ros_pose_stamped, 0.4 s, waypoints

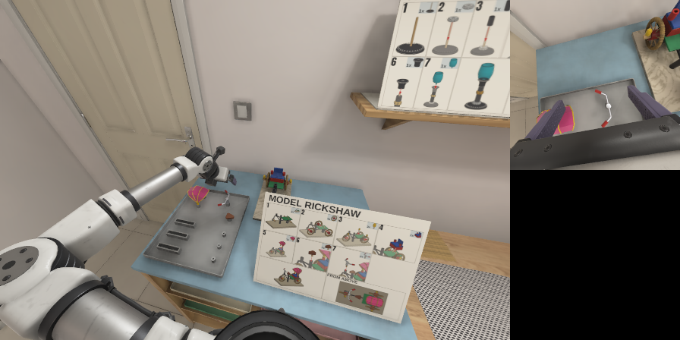R 771 240 146, 55 -4 -84, -7 -100 -1, 108. Base. Head 9 38. Camera 255 13 627, 78 12 -62, 16 -99 0
pose: {position: {x: 0.7709, y: 0.2397, z: 0.1456}, orientation: {x: 0.957, y: -0.036, z: 0.287, w: 0.007}}
gripper: {position: 0.1084}
base: {forward: 0.0000, left: 0.0000, turn_left: 0.000}
head: {pan: 0.156, tilt: 0.663}

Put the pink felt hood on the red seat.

pose: {position: {x: 0.7269, y: 0.3539, z: 0.1267}, orientation: {x: 0.957, y: -0.037, z: 0.286, w: 0.004}}
base: {forward: -0.0001, left: -0.0001, turn_left: 0.000}
